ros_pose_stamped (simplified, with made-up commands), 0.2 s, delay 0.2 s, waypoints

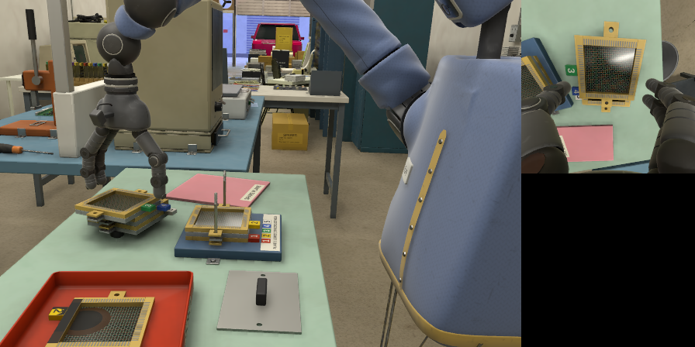R 711 -32 93, 1 0 -100, 93 -37 1, 128, tips 0 -76 176, 15 74 178, -15 74 178. Base. Camera 455 829 379, -1 -96 -29, -100 0 3
pose: {position: {x: 0.7112, y: -0.0316, z: 0.0926}, orientation: {x: 0.828, y: 0.561, z: 0.003, w: 0.002}}
gripper: {position: 0.1277}
thumb: {thumb_x: 0.0000, thumb_y: -0.0761, thumb_z: 0.1764}
index: {index_x: 0.0152, index_y: 0.0738, index_z: 0.1781}
middle: {middle_x: -0.0152, middle_y: 0.0745, middle_z: 0.1776}
base: {forward: 0.0000, left: 0.0000, turn_left: 0.000}

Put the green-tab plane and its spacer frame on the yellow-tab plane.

pose: {position: {x: 0.7114, y: -0.0314, z: 0.0760}, orientation: {x: 0.828, y: 0.561, z: 0.003, w: 0.002}}
gripper: {position: 0.1283}
thumb: {thumb_x: 0.0000, thumb_y: -0.0772, thumb_z: 0.1763}
index: {index_x: 0.0152, index_y: 0.0750, index_z: 0.1780}
middle: {middle_x: -0.0152, middle_y: 0.0748, middle_z: 0.1776}
base: {forward: 0.0001, left: 0.0008, turn_left: 0.001}
